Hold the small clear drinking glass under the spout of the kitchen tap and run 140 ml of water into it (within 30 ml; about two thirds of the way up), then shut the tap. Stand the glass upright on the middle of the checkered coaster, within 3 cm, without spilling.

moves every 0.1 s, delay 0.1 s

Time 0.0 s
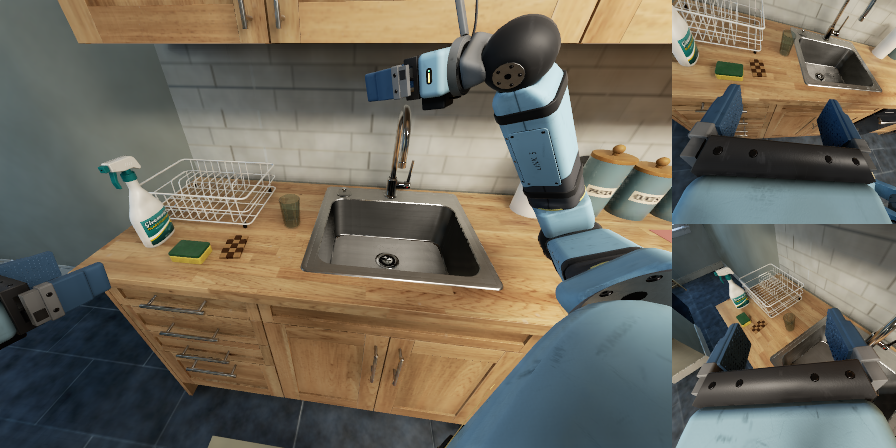C536 R522514369430522568568492573094e617581344 L412563309532526591595491469094e341561186

hold
R502502502499500500500
R506506506498501499490
R512513513496503497500
R519520519494504496490
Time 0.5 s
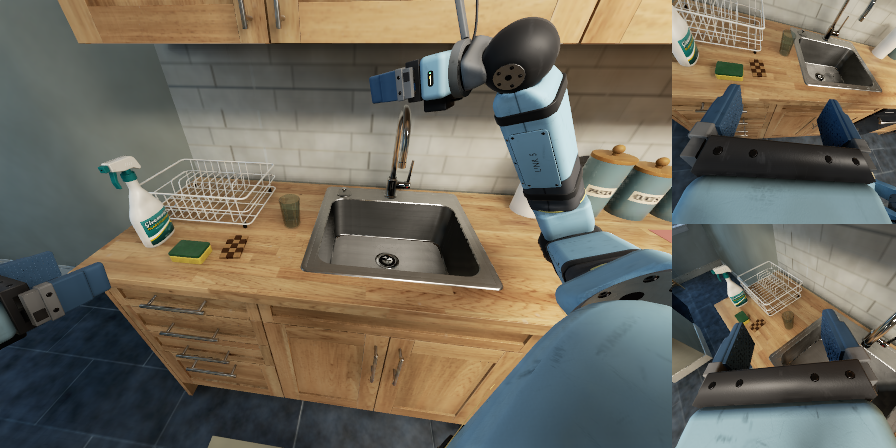C536 R523516371431524568569493572084e618582343 L412563309532526591595491469094e341561186

R524526524492505495500
R528529528491506494490
R529531530490506494500
R529531530490506494491
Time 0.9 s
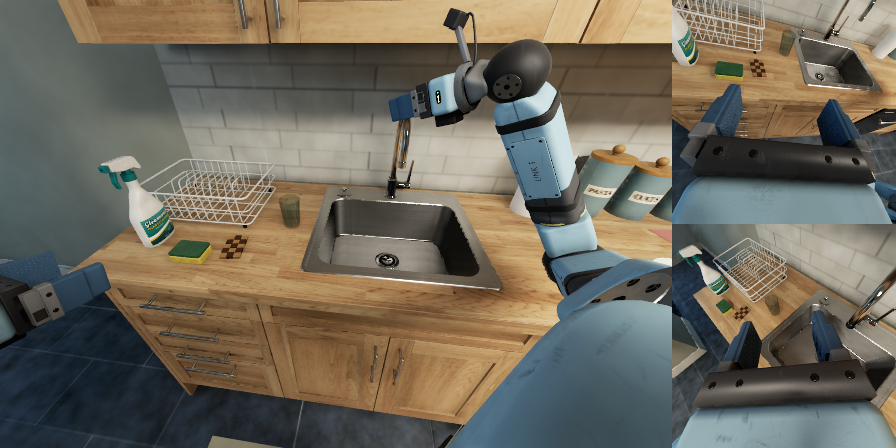C536 R535527382439538569574496567064e619590337 L412563309532526591595491469094e341561185

R529531529490506494500
R529531529490506494490
R529531529490507494500
R530530529491507493494
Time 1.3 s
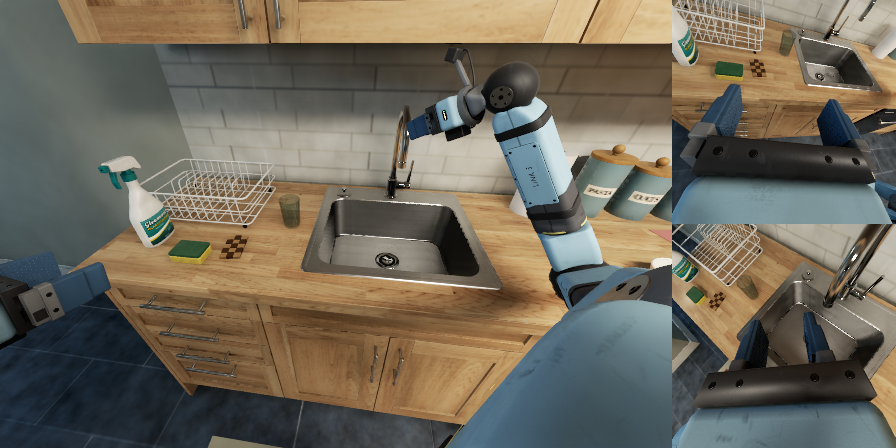C536 R548541395449554567579500561045e622596331 L412563309532526591595491469094e341561186

R528529531492506494500
R525528533493505495500
R520527535495503497500
R516525538497502498500
